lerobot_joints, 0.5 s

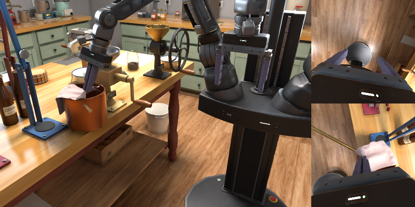R joints -3 6 -41 100 -13 43 -35, 464 -548 1047, 31 -19 -93, 2 -98 21, 3. L joints -70 19 -34 97 -6 79 38, 391 -16 1145, 0 0 -100, 0 -100 0, 110. Torso joints 583. Camera 1106 127 1427, -77 -45 -45, -51 86 0
{"right_j1.pos": -3.3, "right_j2.pos": 5.9, "right_j3.pos": -40.7, "right_j4.pos": 100.1, "right_j5.pos": -13.5, "right_j6.pos": 42.5, "right_j7.pos": -35.0, "right_grip.pos": 3, "left_j1.pos": -69.7, "left_j2.pos": 18.9, "left_j3.pos": -33.8, "left_j4.pos": 96.9, "left_j5.pos": -5.8, "left_j6.pos": 79.4, "left_j7.pos": 38.0, "left_grip.pos": 100, "t1.pos": 582.9}

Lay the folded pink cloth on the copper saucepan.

{"right_j1.pos": -3.3, "right_j2.pos": 5.2, "right_j3.pos": -40.3, "right_j4.pos": 101.0, "right_j5.pos": -12.4, "right_j6.pos": 42.6, "right_j7.pos": -35.4, "right_grip.pos": 0, "left_j1.pos": -69.7, "left_j2.pos": 18.9, "left_j3.pos": -33.8, "left_j4.pos": 96.9, "left_j5.pos": -5.8, "left_j6.pos": 79.3, "left_j7.pos": 38.0, "left_grip.pos": 100, "t1.pos": 582.9}
